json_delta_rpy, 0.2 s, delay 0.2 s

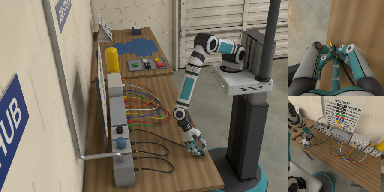R 385 434 26, -38 43 -82, 54 -62 -57, 18, tips 0 -20 144, 12 -4 142, 10 12 143, -10 12 143, -13 -4 142. Base. Camera 805 1659 1118, -9 -87 -49, -99 13 -5

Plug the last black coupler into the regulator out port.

{"arm": {"position": {"x": -0.6, "y": 0.0, "z": -0.6}, "grip": 0.00}}
